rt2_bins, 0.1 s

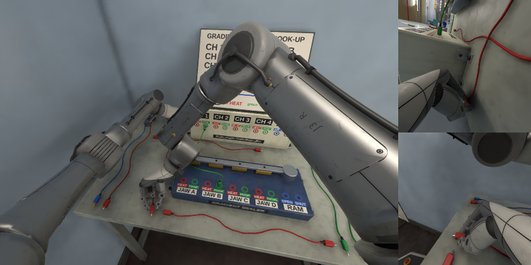R 399 162 16, -51 5 -86, 10 99 0, 1, tips 16 38 134, 21 62 136, 7 48 71, -11 45 62. L 887 117 16, 64 -10 -76, 16 99 0, 0, tips 17 -41 133, 17 -64 135, 7 -48 72, -11 -44 63. Base. Head 0 41. Camera 142 2 583, 75 0 -66, 0 -100 0

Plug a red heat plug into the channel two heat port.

0 129 128 132 128 128 128 255 128 128 129 128 128 128 128 128 127 128 128 128 127 128 132 128 128 128 255 128 128 128 128 128 128 128 128 127 128 128 128 128 128 128 128 128
